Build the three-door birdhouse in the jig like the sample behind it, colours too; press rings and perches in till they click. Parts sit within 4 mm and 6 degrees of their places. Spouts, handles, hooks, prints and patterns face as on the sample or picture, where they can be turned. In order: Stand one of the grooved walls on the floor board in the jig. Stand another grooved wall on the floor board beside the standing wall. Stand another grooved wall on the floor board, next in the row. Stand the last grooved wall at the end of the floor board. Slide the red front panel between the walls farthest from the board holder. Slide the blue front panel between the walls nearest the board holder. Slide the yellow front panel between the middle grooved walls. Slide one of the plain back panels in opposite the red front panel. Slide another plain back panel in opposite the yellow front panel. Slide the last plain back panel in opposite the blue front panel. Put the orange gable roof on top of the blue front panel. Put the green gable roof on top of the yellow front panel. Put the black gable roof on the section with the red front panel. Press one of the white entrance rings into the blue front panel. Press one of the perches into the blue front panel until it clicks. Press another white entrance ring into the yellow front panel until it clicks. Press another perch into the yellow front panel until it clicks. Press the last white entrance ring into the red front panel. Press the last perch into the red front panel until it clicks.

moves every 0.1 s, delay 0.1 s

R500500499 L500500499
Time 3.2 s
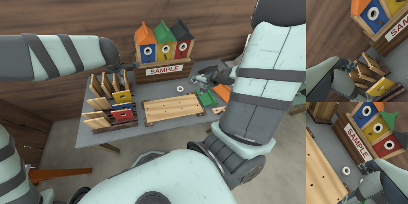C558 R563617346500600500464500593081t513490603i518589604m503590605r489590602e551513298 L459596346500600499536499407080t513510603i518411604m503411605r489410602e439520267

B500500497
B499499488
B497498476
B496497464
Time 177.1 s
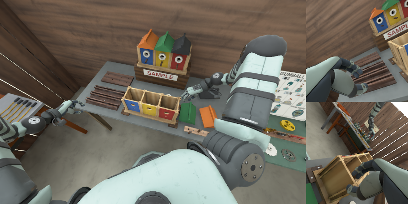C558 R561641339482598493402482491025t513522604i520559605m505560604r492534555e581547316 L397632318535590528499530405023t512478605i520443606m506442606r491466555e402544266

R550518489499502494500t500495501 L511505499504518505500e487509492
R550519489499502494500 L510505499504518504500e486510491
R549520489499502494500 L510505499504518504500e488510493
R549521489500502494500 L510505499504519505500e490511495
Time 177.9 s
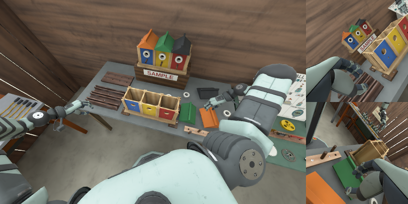C558 R603658330497600492400496497032t513517605i520561605m505562605r492534556e602566305 L406636318535592519447537424023t512478605i520443606m506442606r491466555e395553263

R524519494500502497500 L510505499504518504500e497511501
R511516496 L509505499504518504500e498511502
R503510498 L511505499504519505500e499510504
L511505499504518505500
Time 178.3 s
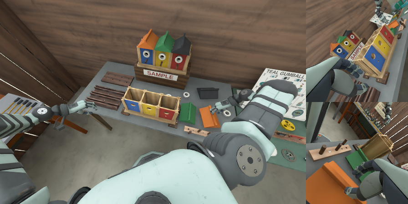C558 R612665328500600492400500499032t513517605i520561605m505562605r492534556e606573301 L411638318534593515426536443023t512478605i520443606m506442606r491466555e394557264

L510505499504517504500
L509505498504515503500
R500500500 L507503499503511502500e501506502
L504502499502507502500e498503500
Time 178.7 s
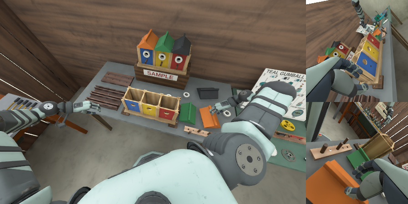C558 R612666328500600492400500499032t513517605i520561605m505562605r492534556e606573301 L414640318532594513413534464023t512478605i520443606m506442606r491466555e395560266

L502501499501504501500
hold
hold
hold
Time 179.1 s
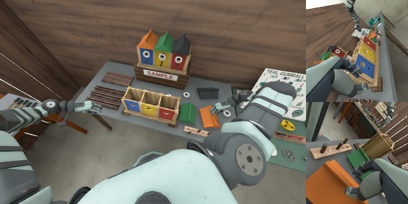C558 R612666329500600492400500499032t513517605i520561605m505562605r492534556e606573301 L415640318532594512411534469023t512478605i520443606m506442606r491466555e395560266

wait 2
R499500499 L499501498
hold
R499501499
R499501499
hold
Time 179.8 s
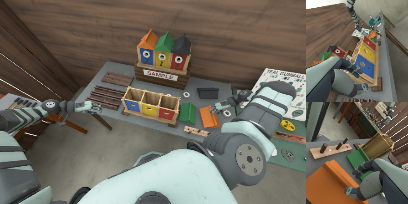C558 R611666329500600492400500499032t513517605i520561605m505562605r492534556e606573301 L415640318532594512411534469023t512478605i520443606m506442606r491466555e395561266

R500501499
R500508499
R500516499
R500519499500501500500
R500517499
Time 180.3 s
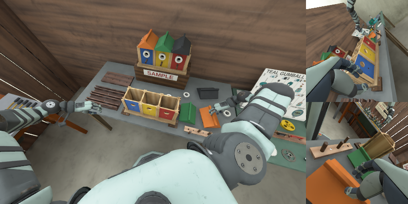C558 R611670329500600492400500499032t513517605i520561605m505562605r492534556e606577300 L415640318532594512411534469023t512478605i520443606m506442606r491466555e395561266

R500510499
R500504499
hold
hold
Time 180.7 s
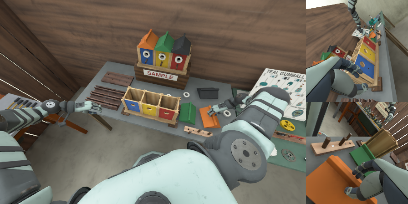C558 R611673329500600492400500500032t513517605i520561605m505562605r492534556e607579300 L415640318532594512411534469023t512478605i520443606m506442606r491466555e395561266

Rt500507500i498494500m498494500r500499495
Rt500515499i499494500m498492500
Rt500515499i499493500m498492499r500499496
Rt501516497i500492499m500492498r500499497
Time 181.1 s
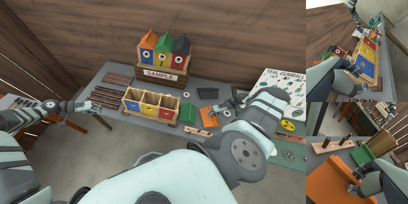C558 R611673329500600492400500500014t513529604i518556606m503554605r492533551e607579300 L415640318532594512411534469023t512478605i520443606m506442606r491466555e395561266

Rt502512498i500492499m500492498r500499498
Rt502518495i499491498m500492498
Rt502520493i499490497
Rt502522491
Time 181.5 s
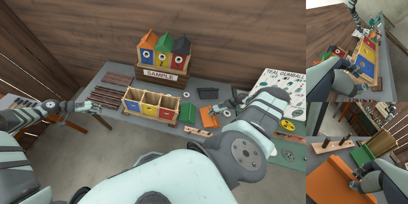C558 R611673329500600492400500500008t513532605i518553606m503553605r492532549e607579300 L415640318532594512411534469023t512478605i520443606m506442606r491466555e395561266

Rt502523491m501492497
Rt502524490
Rt502524489
hold
R500499499
R499492499
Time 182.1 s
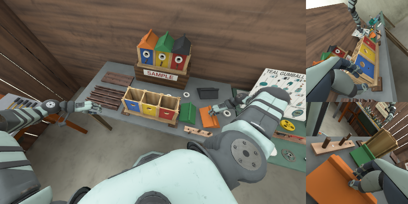C558 R611673329500600492400500500008t513534605i519554606m503554606r492532549e607579300 L415640318532594512411534469023t512478605i520443606m506442606r491466555e395561266

R498482500
R491469502
R483461504499500500500
R474455508
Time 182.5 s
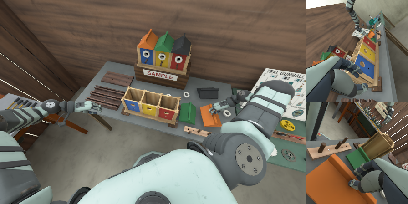C558 R608662330500600491400500500008t513534605i519554606m503554606r492532549e603569304 L415640318531594512411534469023t512478605i520443606m506442606r491466555e395560266

R468456509498501500500
R465457510498501500500
R464459509498501500500
R463461509498501500500
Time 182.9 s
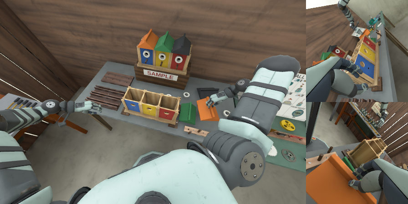C558 R594644334500599489400500501008t513534605i519554606m503554606r492532549e591551311 L415640317532594512411534469023t512478605i520443606m506442606r491466555e395560266

R461462509498501501500
R459465510498500501500
R457468510
R454472509499499501500e474475498
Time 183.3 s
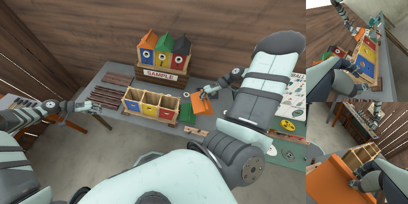C558 R577630339499599487400500502008t513534605i519554606m503554606r492532549e578538312 L415640317532594512411534469023t512478605i520443606m506442606r491466555e395560266

R452475508499499502500e475478497
R450479507e475482498
R449483507500498502500e474486499
R447487507e475489500
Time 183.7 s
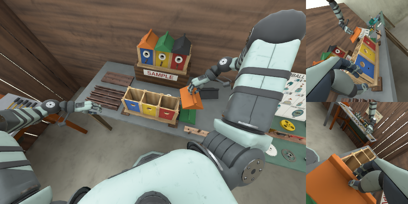C558 R556621342498599485400498500008t513534605i519554606m503554606r492532549e567529311 L415640317532594512411534469023t512478605i520443606m506442606r491466555e395560266

R446489507500499502500
R447491507
R447492507501500501500
R447495507
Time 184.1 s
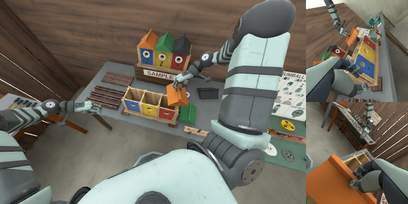C558 R533618346496599486400496499008t513534605i519554606m503554606r492532549e555526311 L415640317532594512411534469023t512478605i520443606m506442606r491466555e395560266

R446497507501501500500
R446499507501503500500
R447500507502504500500
R447501507502504499500
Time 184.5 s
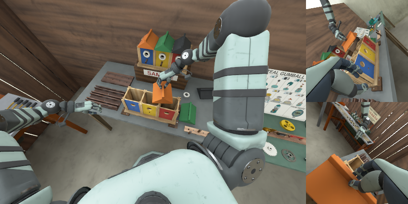C558 R510617349496599487400497502008t513534605i519554606m503554606r492532549e544526311 L415640317532594512411534469023t512478605i520443606m506442606r491466555e395560266

R447503507502505499500
R447504507502505499500
R447504507502505499500 L500500499
R447503507502505498500
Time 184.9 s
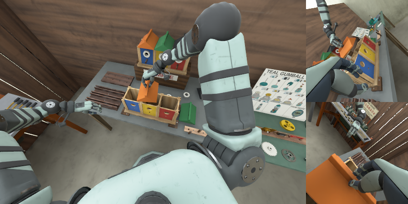C558 R488619353498599489400499509008t513534605i519554606m503554606r492532549e531529311 L415640317532594512411534469023t512478605i520443606m506442606r491466555e395560266

R448504507502505498500
R456510506502504499500
R467517504501503500500
R483519502501502500500
